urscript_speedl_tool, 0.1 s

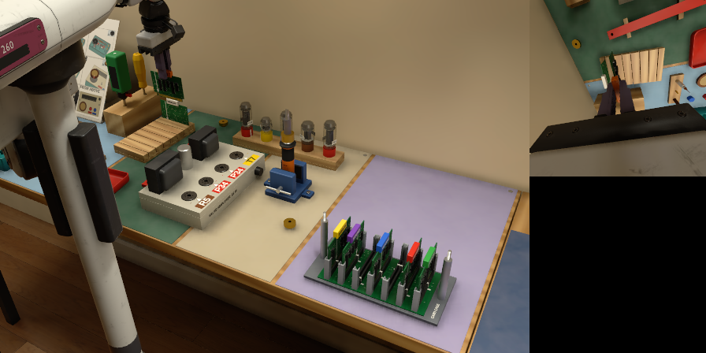R -280 553 1338, 1 100 7, -51 6 -86, 9. Base. Camera 751, -2 55 83, 100 4 0

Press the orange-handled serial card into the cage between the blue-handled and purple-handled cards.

speedl(in_tool([0.213, 0.153, -0.058, 0.65, -0.10, -0.36]), a=5)
rq_move(255)
set_base([0.000, 0.000, 0.00])
